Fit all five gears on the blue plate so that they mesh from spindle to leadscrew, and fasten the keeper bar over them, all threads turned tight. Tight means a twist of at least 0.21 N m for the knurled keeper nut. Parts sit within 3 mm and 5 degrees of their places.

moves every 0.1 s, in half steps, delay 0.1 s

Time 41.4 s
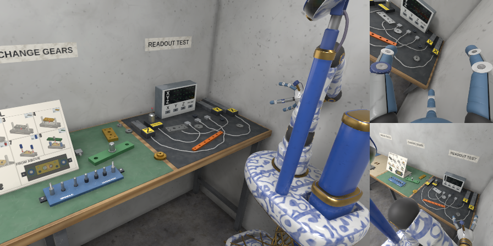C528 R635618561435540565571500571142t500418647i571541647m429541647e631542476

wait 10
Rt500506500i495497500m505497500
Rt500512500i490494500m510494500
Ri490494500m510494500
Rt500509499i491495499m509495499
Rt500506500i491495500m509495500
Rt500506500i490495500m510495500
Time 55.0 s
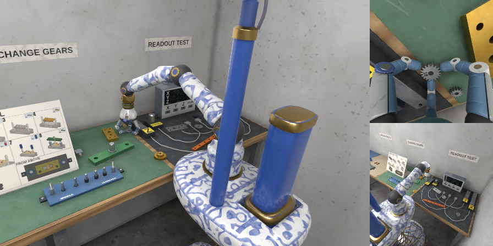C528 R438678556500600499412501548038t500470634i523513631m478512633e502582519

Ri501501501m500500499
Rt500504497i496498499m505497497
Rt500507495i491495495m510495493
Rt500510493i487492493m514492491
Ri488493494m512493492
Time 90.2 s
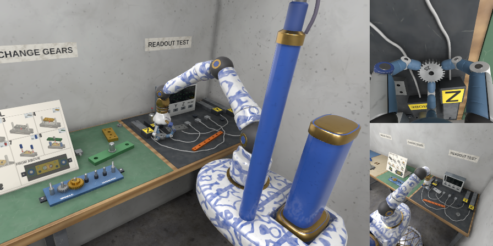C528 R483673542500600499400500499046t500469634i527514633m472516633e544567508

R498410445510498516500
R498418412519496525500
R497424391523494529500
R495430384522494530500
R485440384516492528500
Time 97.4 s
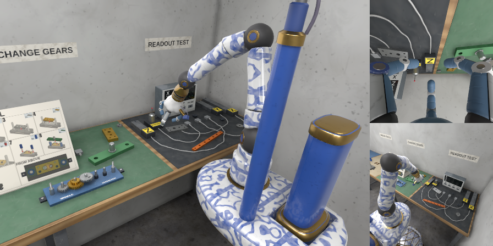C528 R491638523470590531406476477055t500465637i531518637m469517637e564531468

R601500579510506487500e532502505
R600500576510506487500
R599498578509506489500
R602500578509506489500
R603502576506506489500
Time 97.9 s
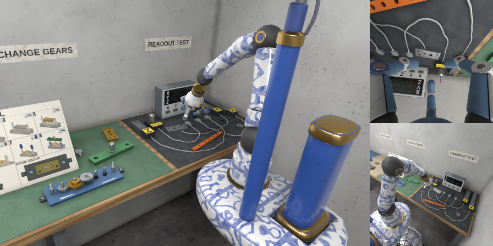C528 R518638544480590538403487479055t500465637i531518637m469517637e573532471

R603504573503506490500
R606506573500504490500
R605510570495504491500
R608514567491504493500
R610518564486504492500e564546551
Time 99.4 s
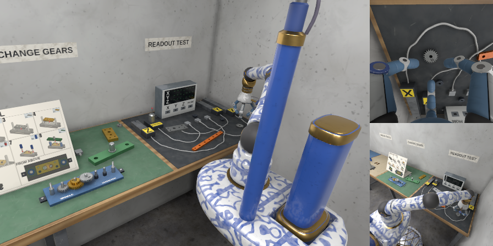C528 R598660588499600498401498488055t500465637i531518637m469517637e603577510

hold
R497500500
hold
hold
hold
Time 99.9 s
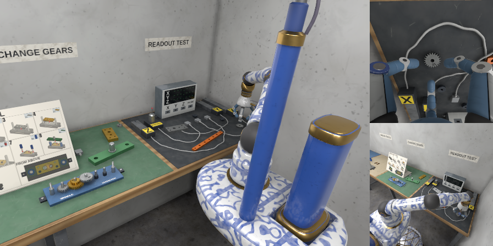C528 R598665588500600499401500488055t500465637i531518637m469517637e603578511

hold
R498518499500510500500t500502499i499500500m501500500
R497538498500518500500t500505499i492496497m507496497
R496550499500518500500t500500499i498499498m502499498
R497548500500512500500t500502500i496498499m504498499e505524507
R498542499500506500500t500508496i490494495m510494495
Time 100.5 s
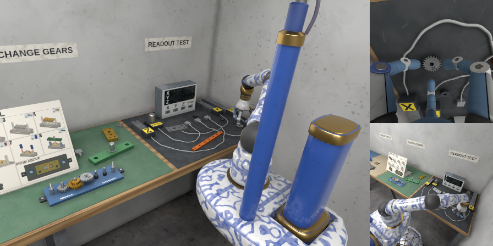C528 R598671588500600499400500497047t500468636i527516635m473515635e602581512

R500534500t500501499i500500499m500500499
R501520498t500504498i494496496m506497496
Rt500495501i506504502m493504502
R500504500t500496501i506503501
Rt500495501i507504502m493504502
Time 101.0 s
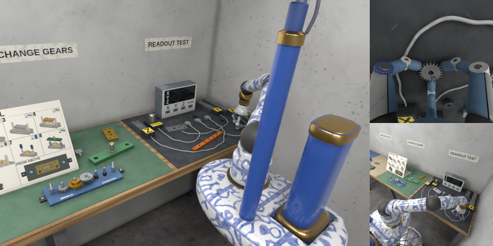C528 R598678588500600499400500500042t500470633i525514633m475514633e603584513

Rt500500499i498499500m502499500
Rt500505499
R500504500m504498499
Ri495498500m504498500
R500502500500502500500t500497500i499499499m501499499
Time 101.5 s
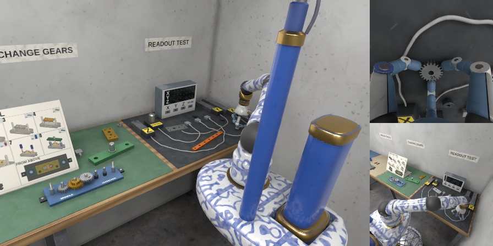C528 R598678588500600499400500500043t500471633i526515633m474515633e603584513

Rt500503498i491495495m509495495
R500504500500500500500t500510495i484491490m516490490
Rt500516493i479488486m521488486
R500500500i480490488m520490488
Rt500514494
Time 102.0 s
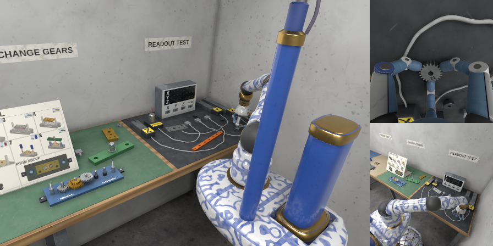C528 R598678588500600499400500500039t500471632i523513631m476512631e603584513

hold
R500496500
R500476500
R498452499
R491428493503500500500
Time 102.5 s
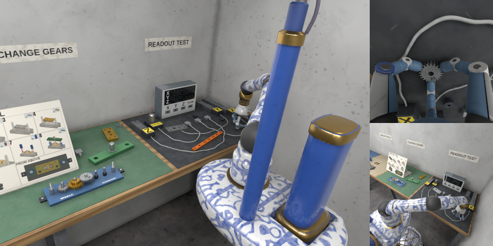C528 R598677588500600499400500500038t500472632i523513631m477513631e603584513

R479418481507498501500
R450428460516498502500
R420450437523498503500e501394427
R402466421528498504500
R397472414528498507500
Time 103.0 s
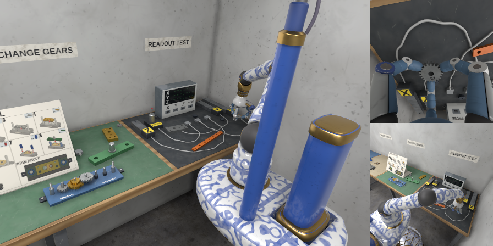C528 R588660581499599511400499499038t500472632i523513631m477513631e603563502

R397476414528498507500
R396478416525498507500
R396480418521496506500
R396484418517496508500
R396488418511496509500
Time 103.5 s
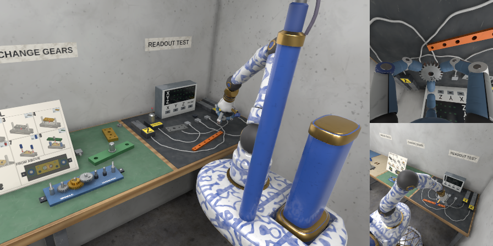C528 R561653560494594534400495496038t500472632i523513631m477513631e588540482

R396490418507496511500t500513493i482489489
R395494420501496511500
R395496420497494510500
R397498421494494511500
R397500421491494511500
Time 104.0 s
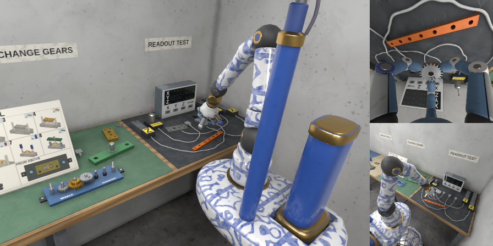C528 R534650539485591540401487493038t500472632i524512631m477513631e570531469

R395502420490494513500
R394502422490494513500
R394502422490494513500
R394502422490492513500
R394502422489492511500e470506509
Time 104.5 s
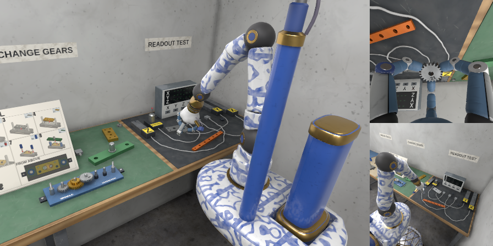C528 R506650518475591532403477490038t500472632i524512631m477513631e562530463

R395502420488494509500e465508513
R394500422489496504500e458512515
R394500422489496501500e451516520
R394498422488496496500e445522528
R395498420486496492500
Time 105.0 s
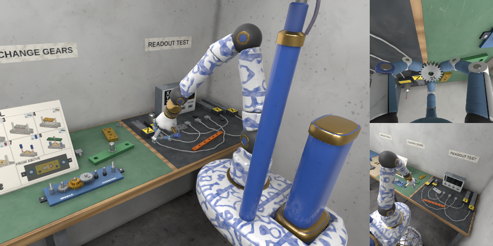C528 R479650497469592523405471488038t500472632i524512631m477513631e551532466

R393498419486496486500
R394498422486496482500
R392498420486496479500
R394498422484498478500t500514492i481490489m518489488
R398496425486498476500
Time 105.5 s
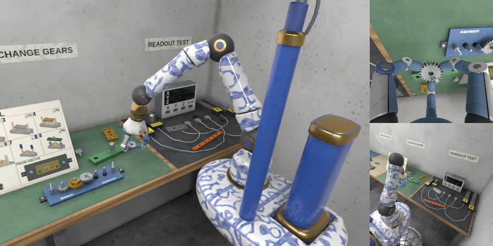C528 R451650477482598511402484488038t500472632i524512631m477513631e530544474

R408496433486498479500
R430498450490498484500
R453498469493498489500
R477498484
hold
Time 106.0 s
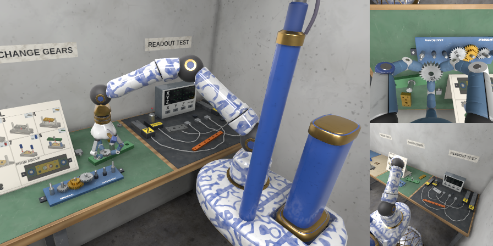C528 R431650461501600500401501487038t500472632i523513631m477513631e508562471

hold
hold
hold
hold
hold
R500518500500494500500
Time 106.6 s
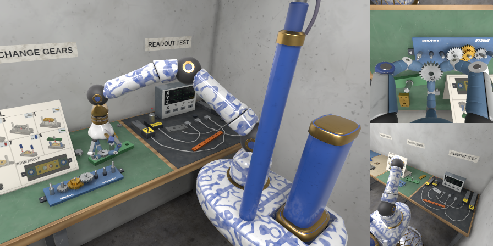C528 R430650460500600500401500487038t500472632i523513631m477513631e507563471

R500538500500486500500e491520511
R498550499500484500500e487528513
R499550502501486498500
R499544502503490500500
R500538500
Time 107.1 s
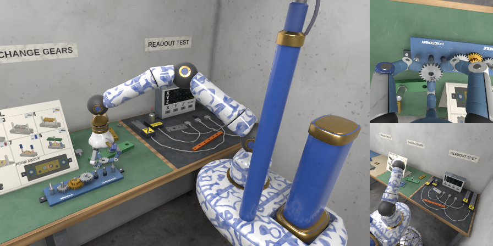C528 R430661460501600501403501476038t500472632i523513631m477513631e505568473

R503534500
R500532500499500502500
R500532500
R500530500
R500518500
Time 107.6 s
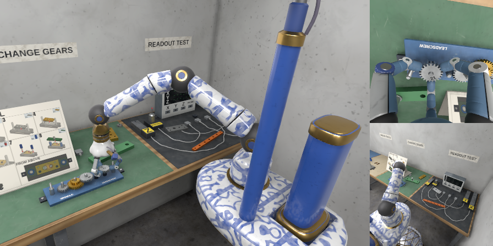C528 R430670460501600501403501475038t500472632i523513631m477513631e502572473

hold
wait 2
Rt500507496i490495495m510494495
Rt500501500i499500500m501500500
Rt500499500i501500500m499500500
Rt500499500i501500500m499501500
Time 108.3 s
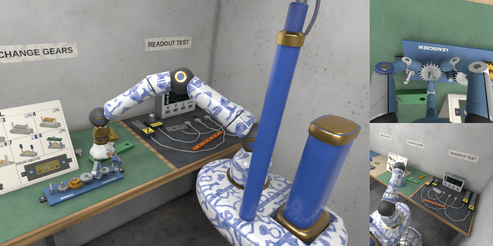C528 R430672460500600501403501475039t500471632i524513632m476513632e502573473

Rt500498500i501501500m499501500
Rt500498500i501501500m498501500
R502496501t500497501i502502500m498501500
R502480501
R500460500t500497501i501501500
R500438500t500499500
